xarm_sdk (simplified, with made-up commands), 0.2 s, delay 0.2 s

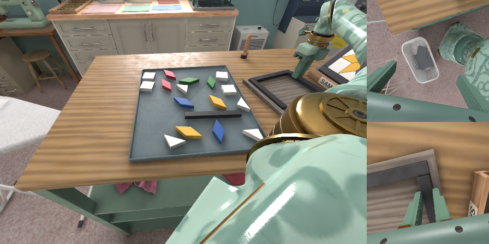R 148 -798 970, -1 0 -100, -49 -87 1, 19. L 385 76 1161, 1 -1 -100, -97 -26 0, 110. Base. Head -50 48. Camera 142 -61 1310, 43 -51 -74, -77 -64 0
right.set_servo_cartesian([148.3, -797.6, 970.5, 179.6, 0.3, -29.4])
right.set_gripper_position(149)
left.set_servo_cartesian([384.7, 76.2, 1160.6, -179.7, -0.5, -75.2])
left.set_gripper_position(850)
base.move(0.0, 0.0, 0.0)
head.move(-50.0, 48.0)

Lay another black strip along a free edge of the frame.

right.set_servo_cartesian([146.4, -798.5, 968.3, 179.6, 0.4, -29.4])
right.set_gripper_position(119)
left.set_servo_cartesian([384.7, 76.3, 1160.5, -179.7, -0.5, -75.2])
base.move(0.0, 0.1, 0.0)
